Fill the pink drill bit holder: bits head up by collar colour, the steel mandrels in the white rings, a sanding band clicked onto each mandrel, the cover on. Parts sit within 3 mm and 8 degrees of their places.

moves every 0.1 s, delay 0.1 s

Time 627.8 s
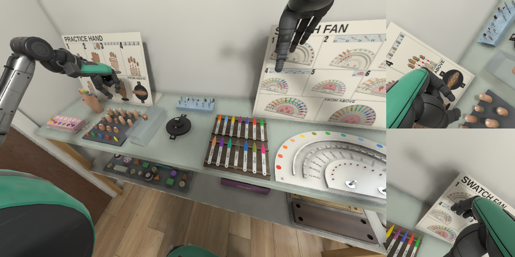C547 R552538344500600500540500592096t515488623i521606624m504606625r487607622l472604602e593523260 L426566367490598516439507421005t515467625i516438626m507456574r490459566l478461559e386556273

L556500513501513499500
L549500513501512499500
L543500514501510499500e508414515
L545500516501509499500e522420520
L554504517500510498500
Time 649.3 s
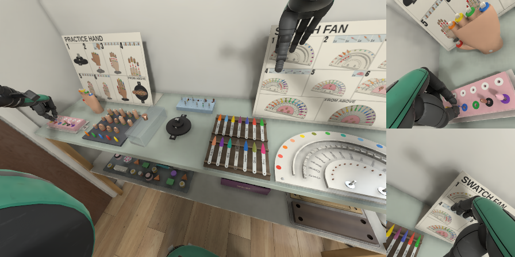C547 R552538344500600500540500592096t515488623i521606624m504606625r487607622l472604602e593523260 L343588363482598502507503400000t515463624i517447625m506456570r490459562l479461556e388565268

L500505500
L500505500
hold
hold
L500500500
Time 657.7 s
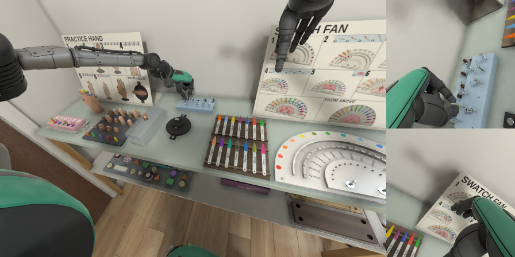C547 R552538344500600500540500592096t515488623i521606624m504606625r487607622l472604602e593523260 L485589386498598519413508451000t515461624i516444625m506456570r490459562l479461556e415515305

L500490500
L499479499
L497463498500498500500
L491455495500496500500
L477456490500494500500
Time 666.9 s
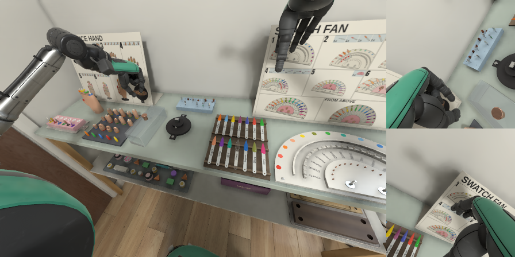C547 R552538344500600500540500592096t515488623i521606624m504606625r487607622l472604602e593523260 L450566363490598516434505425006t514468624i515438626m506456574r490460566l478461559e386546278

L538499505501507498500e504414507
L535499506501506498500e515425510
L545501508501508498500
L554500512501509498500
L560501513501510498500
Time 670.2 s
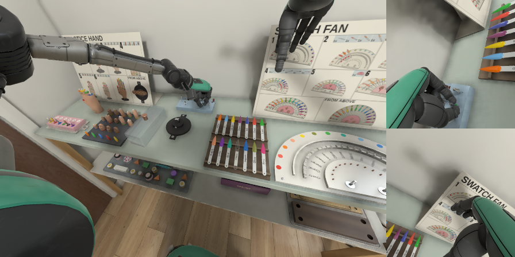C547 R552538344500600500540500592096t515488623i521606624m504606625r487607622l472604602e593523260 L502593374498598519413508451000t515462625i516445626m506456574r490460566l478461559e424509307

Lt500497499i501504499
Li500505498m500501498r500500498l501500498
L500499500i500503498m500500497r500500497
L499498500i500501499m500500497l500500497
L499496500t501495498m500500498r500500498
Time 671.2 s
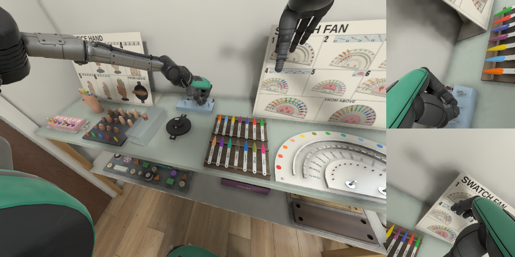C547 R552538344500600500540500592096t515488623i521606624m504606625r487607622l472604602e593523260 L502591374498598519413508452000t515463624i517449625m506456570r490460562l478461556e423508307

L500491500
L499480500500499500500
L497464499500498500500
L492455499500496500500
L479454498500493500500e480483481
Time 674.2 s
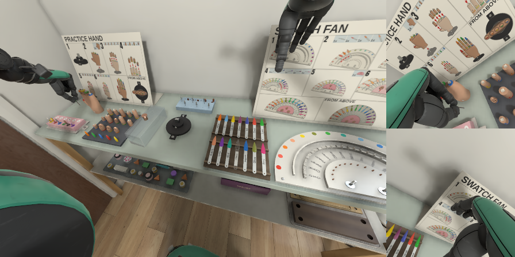C547 R552538344500600500540500592096t515488623i521606624m504606625r487607622l472604602e593523260 L375567363484598510489508401000t515463624i517449625m506456570r490460562l478461556e388567266

L443511496500489501500
L448521496499490501500
L461533497500492501500
L475539498500493501500
L488536499
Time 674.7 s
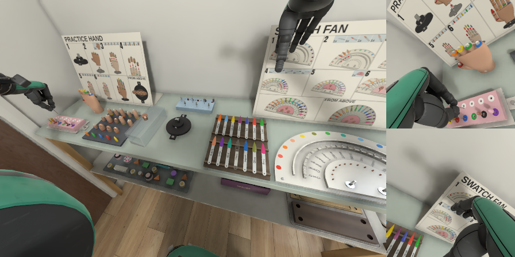C547 R552538344500600500540500592096t515488623i521606624m504606625r487607622l472604602e593523260 L351577361483598507505508400000t515463624i517449625m506456570r490460562l478461556e388569265

L496525499
L500513499
hold
hold
hold
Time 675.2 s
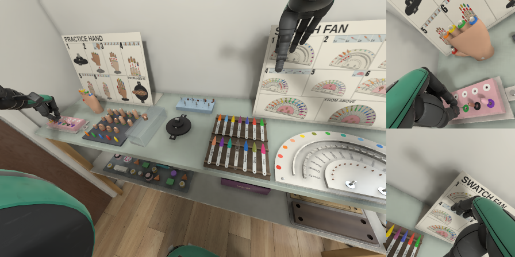C547 R552538344500600500540500592096t515488623i521606624m504606625r487607622l472604602e593523260 L349586361482598506507508401000t515463624i517449625m506456570r490460562l478461556e390571264

L500500501498500501500
L501501502496500501500
L501502502496500500500
L501503500
L500503500499500500500
L500503500
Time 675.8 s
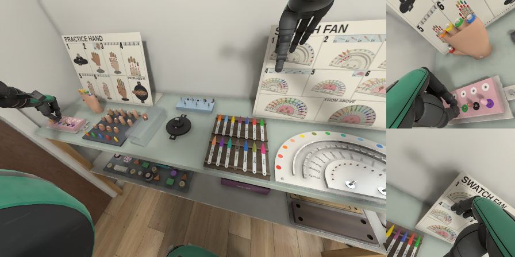C547 R552538344500600500540500592096t515488623i521606624m504606625r487607622l472604602e593523260 L349587361482598502507503400000t515463624i517449625m506456570r490460562l478461556e389570265

L500503500
L500504499
L500505499
L500505500
L500505500
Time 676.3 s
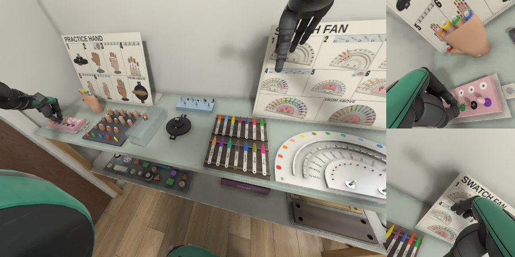C547 R552538344500600500540500592096t515488623i521606624m504606625r487607622l472604602e593523260 L349589361482598502507503400000t515463624i517449625m506456570r490460562l478461556e389570264

L500505500
L500504500
hold
hold
Lt502495499i500498500m500500499
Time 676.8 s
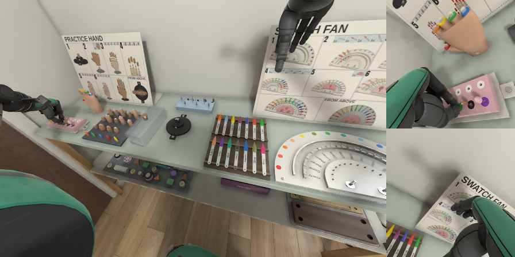C547 R552538344500600500540500592096t515488623i521606624m504606625r487607622l472604602e593523260 L349591362482598502507503400000t515463624i517449625m506456570r490460562l478461556e390571264

Lt501498499i500499500
Lt499500500m500500501
Lt500501500m500500501
Lt500501500i500497501
Lt500502500i499496501
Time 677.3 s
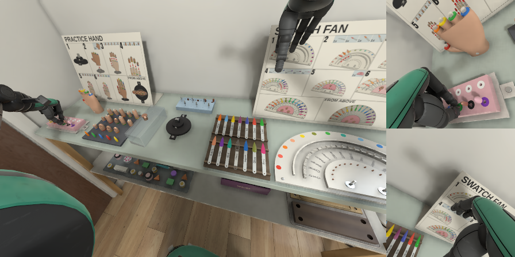C547 R552538344500600500540500592096t515488623i521606624m504606625r487607622l472604602e593523260 L349591362482598502507503400000t515465625i517450625m506456570r490460562l478461556e390571264

Lt500503499i499495501
Lt500507500i498488501m500500501r500500502l500500501
Lt500504500i498488501m500500503l500500502
Lt500501500i498489501
Lt500497500i499493500r500500502l500500502
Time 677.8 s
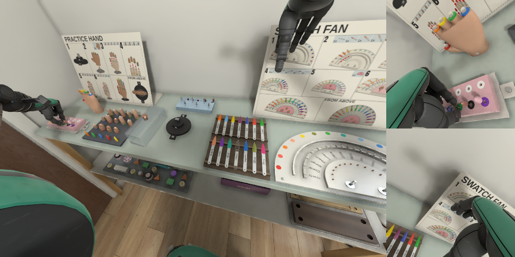C547 R552538344500600500540500592096t515488623i521606624m504606625r487607622l472604602e593523260 L349591362482598502507503400006t515470625i516442627m506457572r490460564l478461557e390571264

Li499495500m500500501
Li499495500m500500501l501500501
Lt500499500i499495500r500500501
Li499495500
Li499495500
Li499495500
Li499495500
Li499495500
Li499495499
hold
Li500497499
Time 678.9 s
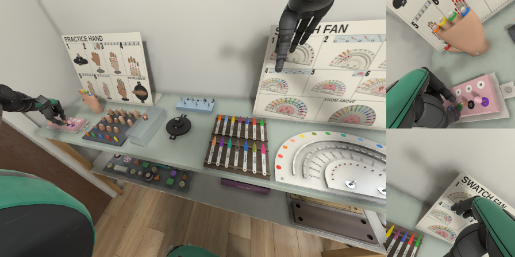C547 R552538344500600500540500592096t515488623i521606624m504606625r487607622l472604602e593523260 L349591362482598502507503400005t515467625i515438627m506456574r491460566l479461559e390571264

Li500502499
hold
Lt500499500
L500494499t500501500i500500499
L500485499
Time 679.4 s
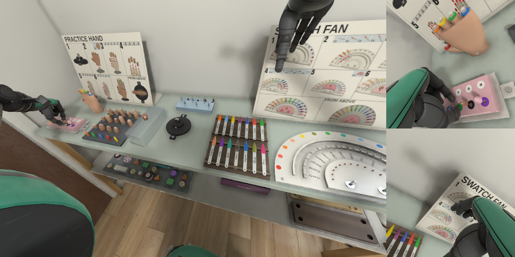C547 R552538344500600500540500592096t515488623i521606624m504606625r487607622l472604602e593523260 L349591362482598502507503400004t515467625i515440626m506456574r491460566l479461559e389571264

L503470500500502500500t500501500
L508458500500506500500
L519452499501509500500
L533456499501510499500e495488503
L545468498500511499500
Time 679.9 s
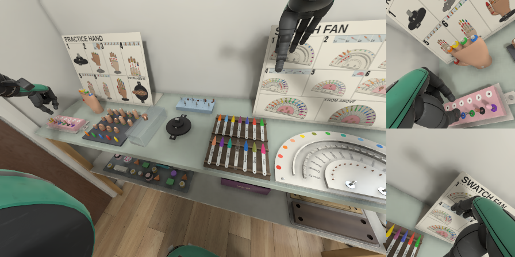C547 R552538344500600500540500592096t515488623i521606624m504606625r487607622l472604602e593523260 L357572361482598505497504400005t515468625i515439625m506456574r491460566l479461559e387565267

L553480498500512500500
L558490498500513499500
L560496499500513499500
L560498500500514499500
L560500501500514499500
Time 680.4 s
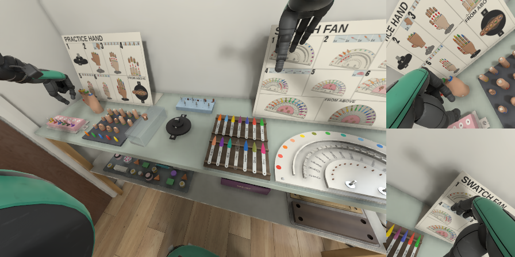C547 R552538344500600500540500592096t515488623i521606624m504606625r487607622l472604602e593523260 L385566361483598509475504403005t515468625i515439625m506456574r491460566l479461559e388567266

L560499503500514498500
L560500505500514498500e499494506
L560500508501515499500
L560501510501515499500
L559499512501515499500
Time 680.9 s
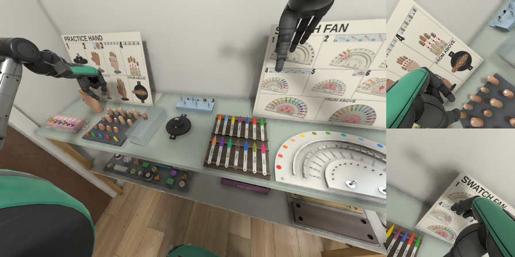C547 R552538344500600500540500592096t515488623i521606624m504606625r487607622l472604602e593523260 L414566365487598513452505412005t515468625i515439625m506456574r491460566l479461559e388563270

L558500514501515499500
L554500515501514499500
L547500515501512498500
L541500514501510498500e496446513
L534500512501509498500e496419506
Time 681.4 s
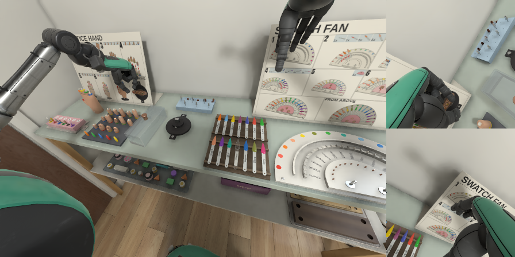C547 R552538344500600500540500592096t515488623i521606624m504606625r487607622l472604602e593523260 L439566372490598515434505425005t515468625i515439625m506456574r491460566l479461559e386545279

L527499511501507499500e504411504
L523499511501505499500e514432508
L526501512501506498500e518461514
L528501514501506498500
L537501517501509499500
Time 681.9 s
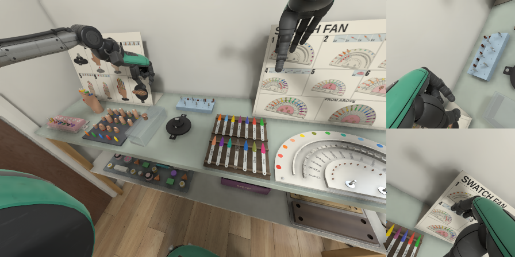C547 R552538344500600500540500592096t515488623i521606624m504606625r487607622l472604602e593523260 L452566377493598517426506433005t515468625i515439625m506456574r491460566l479461559e392514284

L547504520501511499500
L553512522501512499500
L550522521501511499500
L538534516501510499500
L524541510502508498500
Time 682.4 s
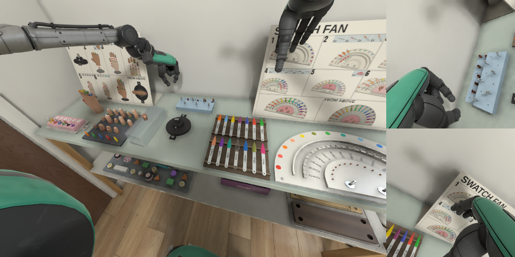C547 R552538344500600500540500592096t515488623i521606624m504606625r487607622l472604602e593523260 L475574387496598518415506448005t515468625i515439625m506456574r491460566l479461559e410510300

L510537505
L502527502
L500513500
L499505500500500500500
L500500500
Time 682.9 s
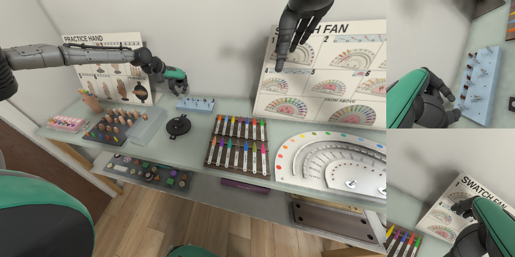C547 R552538344500600500540500592096t515488623i521606624m504606625r487607622l472604602e593523260 L478586388498598519413508451005t515468625i515439625m506456574r491460566l479461559e412515303

hold
hold
L499503500
L499507500
L499511500
L500511500
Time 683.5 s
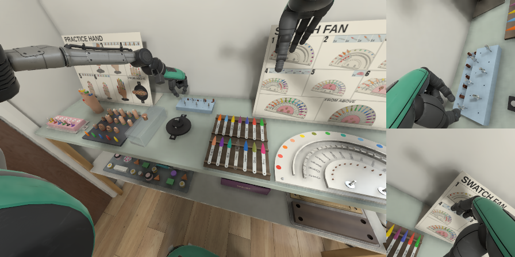C547 R552538344500600500540500592096t515488623i521606624m504606625r487607622l472604602e593523260 L478588388498598519413507451005t515468625i515439625m506456574r491460566l479461559e412516304

L500509500
L500507500
L500504500
hold
hold
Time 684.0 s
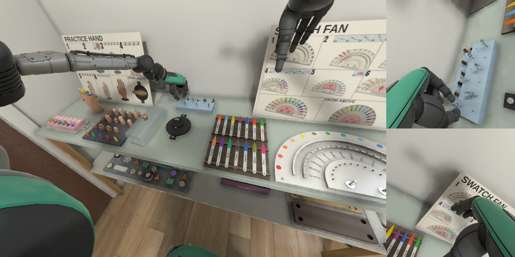C547 R552538344500600500540500592096t515488623i521606624m504606625r487607622l472604602e593523260 L478592389498598519413508451005t515468625i515439625m506456574r491460566l479461559e413517304

Lt500496500i500502500
Lt500494500i500504501
hold
Lt500495500i501505500
Lt500495500i501507499
hold
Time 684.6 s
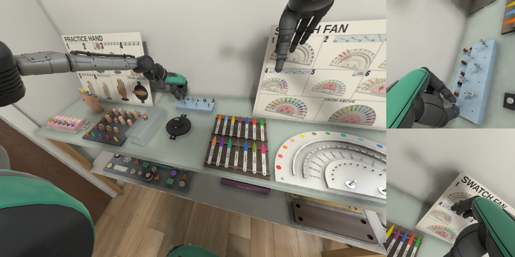C547 R552538344500600500540500592096t515488623i521606624m504606625r487607622l472604602e593523260 L478592389498598519413508451000t515462625i516443626m506456574r491460566l479461559e413517304

Lt501496498i501505498m500500499r500500499
Lm500500497r499500498l500500498
Lr500500497
L500498500m500500497l500500498
L500495500
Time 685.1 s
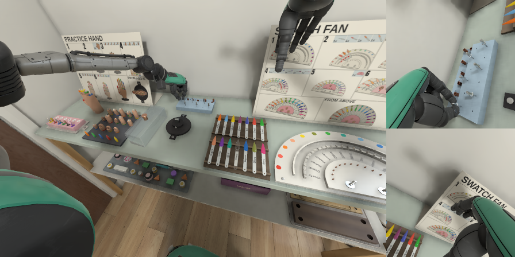C547 R552538344500600500540500592096t515488623i521606624m504606625r487607622l472604602e593523260 L478592389498598519413508451000t515462624i516445625m506456571r490460564l479461557e413517304

L500493500t500496499m500500498r500499498l500499499
L500493499
L500495499
hold
hold
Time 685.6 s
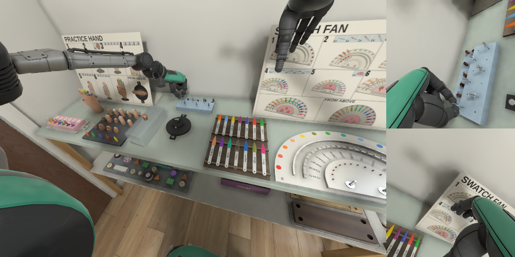C547 R552538344500600500540500592096t515488623i521606624m504606625r487607622l472604602e593523260 L478589389498598519413508451000t515462624i517445625m506456569r490459562l479460556e412516304

L500498500
L500490500
L500479499
L498463496500498500500
L494454490500495500500e490476484
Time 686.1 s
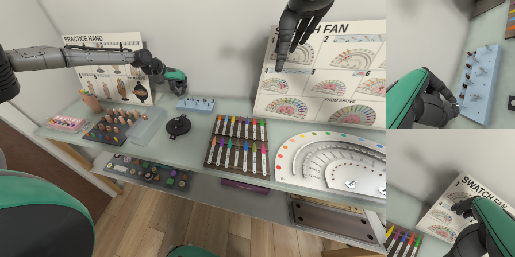C547 R552538344500600500540500592096t515488623i521606624m504606625r487607622l472604602e593523260 L478584388498598519413508451000t515462624i517445625m506456569r490459562l479460556e411513302

L486455477500492500500e479474473
L477464463500490500500e469479464
L471478454499489500500e462490458
L468488453499488500500e458506457
L468496458499489500500e462516461
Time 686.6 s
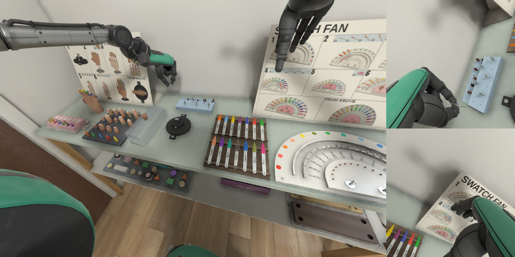C547 R552538344500600500540500592096t515488623i521606624m504606625r487607622l472604602e593523260 L468567373496598519422508438000t515462624i517445625m506456569r490459562l479460556e396506284

L471499465499491500500e473506463
L469500471499491501500t501496499i500503499l500500499e486486462
L459500475499489502500
L448499479499487501500
L440500486499486501500
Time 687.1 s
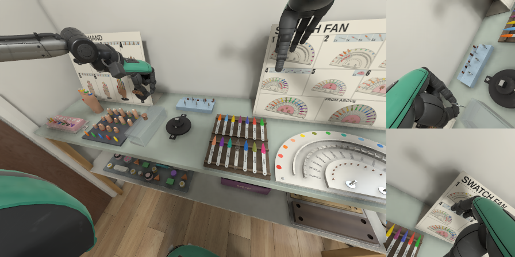C547 R552538344500600500540500592096t515488623i521606624m504606625r487607622l472604602e593523260 L451566357492598518434509425000t515462624i516445625m506456569r490459561l478460555e387503263

L437500493499485501500
L437501501499485501500
L438501506499485501500e500493482
L438501510499485500500e501495490
L439500512500485500500e500498495
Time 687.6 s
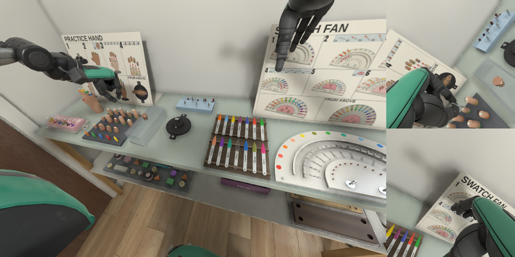C547 R552538344500600500540500592096t515488623i521606624m504606625r487607622l472604602e593523260 L421566356488598515455508411000t515462624i516445625m506456569r490459561l478460555e387499251

L439500513500485501500
L440500513500485501500
L440500513500485501500
L440500513500485501500
L440500513500485501500
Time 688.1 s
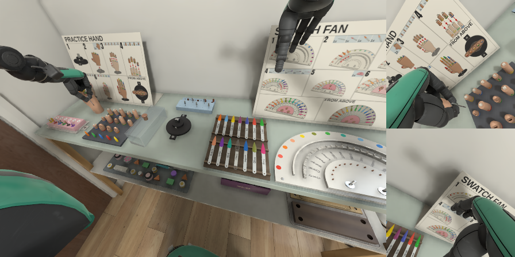C547 R552538344500600500540500592096t515488623i521606624m504606625r487607622l472604602e593523260 L390567362485598511479508403000t515462624i516445625m506456569r490459561l478460555e385501252

L440500514500486501500
L440500514500486501500e498510516
L440501513500486500500e499512519
L440501513500487501500
L440503513501488501500
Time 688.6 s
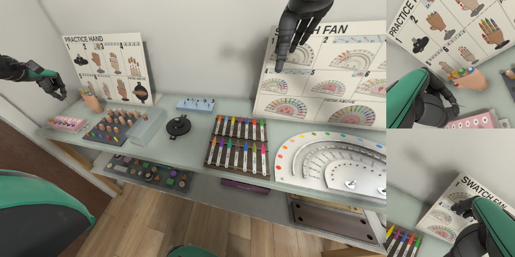C547 R552538344500600500540500592096t515488623i521606624m504606625r487607622l472604602e593523260 L360567368483598506503507400000t515462624i516445625m506456569r490459561l478460555e384508261

L441507514501488501500
L444515512500488501500
L456529509500490501500
L470538506500492501500
L485536504
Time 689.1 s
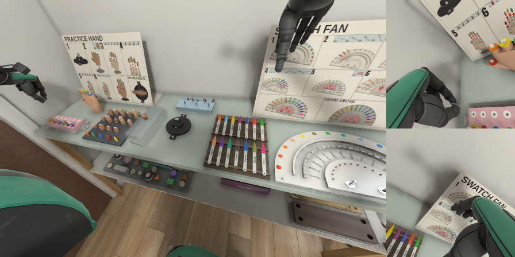C547 R552538344500600500540500592096t515488623i521606624m504606625r487607622l472604602e593523260 L334575373482598503522507403000t515462624i516445625m506456569r490459561l478460555e384525273

L494527502500498501500
L499514501
L500506500
hold
L501500500
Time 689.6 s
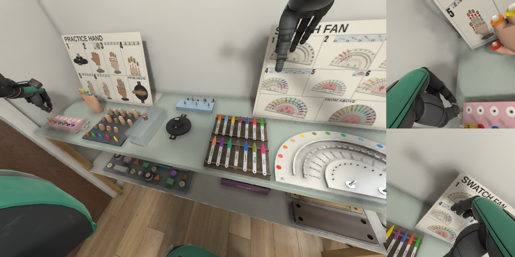C547 R552538344500600500540500592096t515488623i521606624m504606625r487607622l472604602e593523260 L332584374481598503524507403000t515462624i516445625m506456569r490459561l478460555e384529275

hold
hold
L500500499
L500502498
L500504497
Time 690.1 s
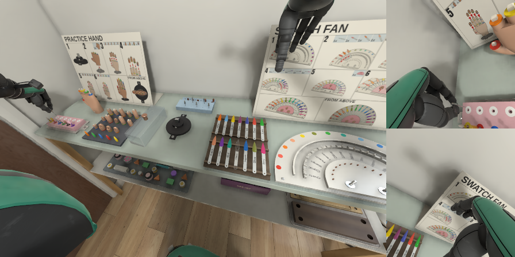C547 R552538344500600500540500592096t515488623i521606624m504606625r487607622l472604602e593523260 L332585374481598503524507403000t515462624i516445625m506456569r490459561l478460555e384528275

L500504497
L500503498
L500503499
L500503500
L500504500
